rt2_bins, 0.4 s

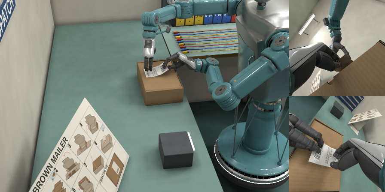R 632 -16 868, -5 -13 -99, 34 93 -14, 21, tips 15 29 124, 21 65 126, 4 65 125. L 559 -5 866, 91 2 -42, -42 -1 -91, 0, tips 15 -43 123, 21 -54 125, 4 -54 125. Base. Camera 844 1412 1753, -10 -80 -59, -99 13 -1

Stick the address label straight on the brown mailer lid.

0 128 128 116 128 128 128 200 128 128 128 128 128 128 128 128 128 128 128 128 128 128 128 255 128 128 128 128 128 128 128 128 128 128 128 128
